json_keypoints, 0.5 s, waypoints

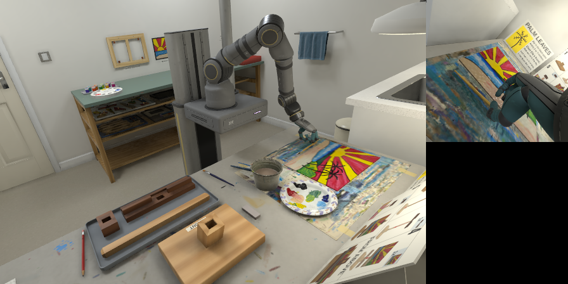R 355 241 27, 0 0 -100, 100 8 0, 5, tips 14 27 91, 15 52 91, 5 37 62. Base. Camera 895 -626 551, -74 50 -45, 59 80 -10
{"arm": {"points": [355.5, 241.4, 147.2, 343.0, 240.4, 27.2, 367.9, 242.3, 27.2], "thumb": [14.2, 26.7, 90.5], "index": [15.1, 51.9, 91.2], "middle": [5.3, 36.6, 62.3]}, "base": [0.0, 0.0, 0.000]}

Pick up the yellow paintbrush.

{"arm": {"points": [355.3, 240.4, 119.6, 343.3, 239.3, -0.4, 367.2, 241.2, -0.4], "thumb": [14.3, 26.6, 90.5], "index": [15.0, 52.0, 91.3], "middle": [5.2, 37.4, 61.7]}, "base": [0.1, -0.2, -0.001]}
